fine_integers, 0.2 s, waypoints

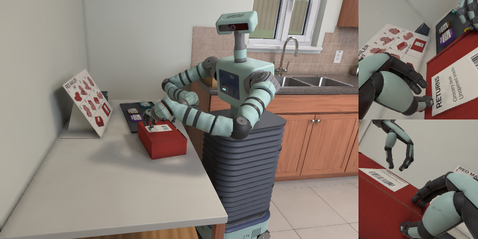R 450 -20 876, 52 37 -77, 82 5 57, 33, tips 13 17 104, 18 62 106, 4 64 105. L 582 78 906, 9 -33 -94, -26 90 -34, 13, tips 13 -26 104, 18 -52 106, 4 -52 105. Base. Camera 891 1115 1359, -38 -85 -36, -92 39 5
44981,-2017,87624,18170,21459,9736,3339,1253,1695,10426,1788,6164,10562,396,6423,10474,58191,7768,90625,-4250,30204,-5351,1334,1271,-2634,10446,1783,-5227,10553,351,-5230,10542,0,0,0

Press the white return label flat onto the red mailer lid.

45044,-1983,87349,18244,21536,9660,3170,1265,1648,10416,1783,6154,10565,296,6023,10575,57762,7627,89208,-4285,30130,-5355,1431,1283,-2580,10469,1798,-5284,10567,351,-5173,10504,10,4,-1
